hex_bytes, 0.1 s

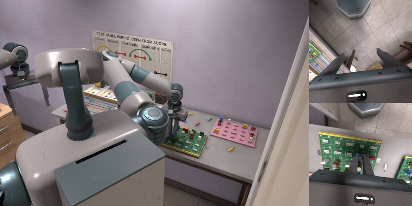R 112 797 1005, 0 100 1, -90 0 43, 16. L -548 583 918, 0 100 0, -80 0 -61, 128. Base. Camera 837, 1 51 86, 100 -2 0

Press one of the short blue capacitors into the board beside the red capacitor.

800800800800800800FFF800800800800800800000800800800
